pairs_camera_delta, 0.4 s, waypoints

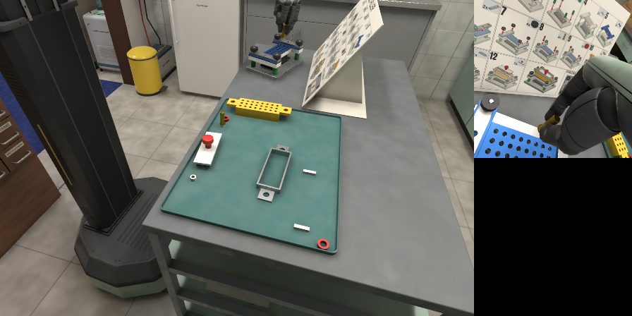R 164 -452 1002, -2 75 67, 64 52 -56, 0, tips 20 44 148, 22 69 150, 8 54 76, -14 51 67. Camera 1370, 1 -74 -68

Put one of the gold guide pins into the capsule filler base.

position x=+29 y=-32 z=+60 rotation rx=+0.5 ry=+0.1 rz=-0.3 thumb thumb_x=+3 thumb_y=+15 thumb_z=-5 index index_x=+2 index_y=-15 index_z=-5 middle middle_x=+0 middle_y=+0 middle_z=+0 ring ring_x=+0 ring_y=+0 ring_z=+0
